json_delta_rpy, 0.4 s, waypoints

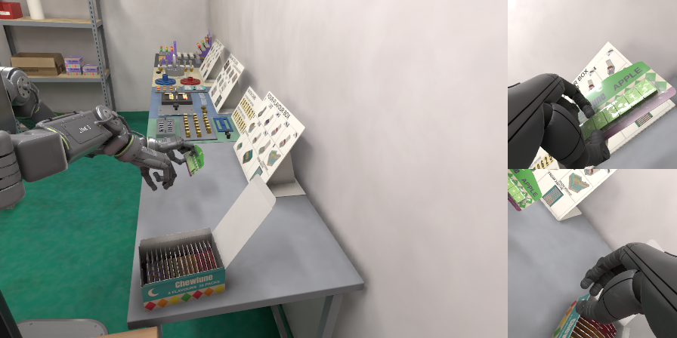R 496 23 208, 8 1 -100, 92 39 7, 13, tips 13 26 105, 20 52 105, 5 52 105, -9 34 55, -18 33 50. L 535 305 138, 65 25 -72, -70 -16 -69, 8, tips 14 -24 91, 16 -52 92, 6 -38 53, -9 -35 47, -18 -35 43. Base. Camera 666 -661 643, 8 87 -49, 100 -5 6

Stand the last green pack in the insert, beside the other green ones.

{"right": {"position": {"x": 5.2, "y": 99.9, "z": 55.0}, "rotation": {"roll": -0.8, "pitch": -1.6, "yaw": -1.3}, "thumb": {"thumb_x": 0.0, "thumb_y": 0.1, "thumb_z": 0.0}, "index": {"index_x": 0.0, "index_y": 0.5, "index_z": 0.1}, "middle": {"middle_x": 0.2, "middle_y": 0.7, "middle_z": -0.2}, "ring": {"ring_x": 0.0, "ring_y": 0.0, "ring_z": 0.3}, "little": {"little_x": 0.1, "little_y": 0.2, "little_z": -0.9}}, "left": {"position": {"x": -23.6, "y": -68.9, "z": 40.0}, "rotation": {"roll": 7.8, "pitch": -28.1, "yaw": 2.9}, "grip": 0.00, "thumb": {"thumb_x": 0.5, "thumb_y": -6.4, "thumb_z": -3.4}, "index": {"index_x": 0.5, "index_y": 9.3, "index_z": -4.9}, "middle": {"middle_x": 0.0, "middle_y": 0.5, "middle_z": 0.7}, "ring": {"ring_x": 0.8, "ring_y": 0.6, "ring_z": 0.7}, "little": {"little_x": 0.3, "little_y": 0.0, "little_z": -0.1}}, "base": {"forward": 0.2, "left": 0.2, "turn_left": 0.0}}
